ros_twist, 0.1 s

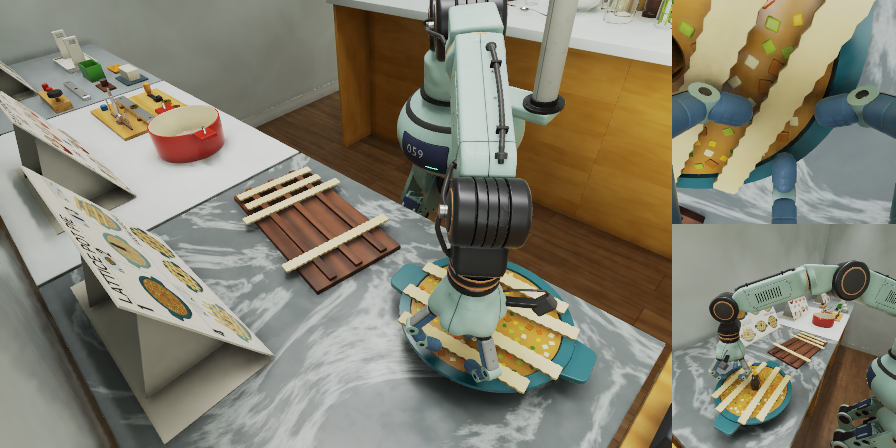R 535 420 62, 0 -1 -100, 99 12 0, 45, tips 0 -31 133, 26 15 132, -26 15 132. Base. Camera 872 581 597, -49 -59 -64, -73 68 -7

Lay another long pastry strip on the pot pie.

twist: {linear: {x: -0.009, y: -0.036, z: 0.163}, angular: {x: 0.00, y: 0.00, z: 0.00}}
gripper: {position: 0.045}
thumb: {thumb_x: 0.000, thumb_y: 0.000, thumb_z: 0.000}
index: {index_x: 0.000, index_y: 0.000, index_z: 0.000}
middle: {middle_x: 0.000, middle_y: 0.000, middle_z: 0.000}
cmd_vel: {linear: {x: 0.000, y: 0.000}, angular: {z: 0.00}}
